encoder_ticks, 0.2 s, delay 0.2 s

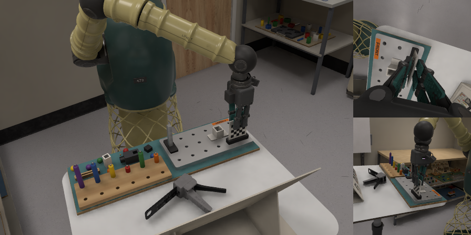R joints 132 -10 55 79 -36 -67 -39, 679 299 110, 0 0 -100, 98 22 0, 14. Torso joints 566. Camera 1524 -30 785, -80 11 -59, 18 98 -6
3555,1931,2677,2949,1640,1284,1607,14,566

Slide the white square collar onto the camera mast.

3566,1935,2683,2943,1648,1269,1602,14,566
